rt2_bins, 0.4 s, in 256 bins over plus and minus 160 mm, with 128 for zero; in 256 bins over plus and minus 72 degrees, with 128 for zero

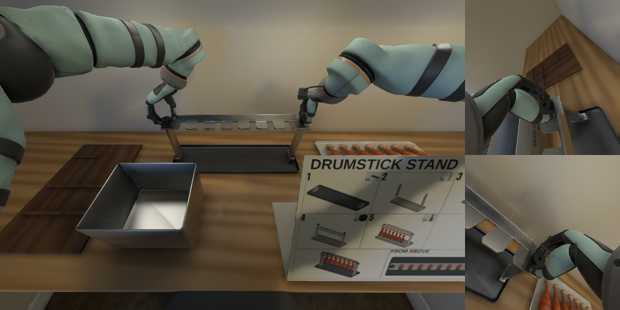R 563 -223 1069, 0 0 -100, 99 -13 0, 24, tips 13 21 104, 20 58 105, 6 57 105. L 566 202 1069, 0 0 -100, 37 -93 0, 23, tips 13 -21 105, 20 -56 106, 6 -57 106. Base. Head 0 38. Camera 161 -1 1342, 68 0 -73, 0 -100 0

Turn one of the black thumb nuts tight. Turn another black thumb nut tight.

0 128 128 128 128 128 70 238 129 140 124 127 124 127 127 124 126 128 129 128 128 128 70 242 129 111 121 127 135 125 127 135 124 128 128 128 128 128
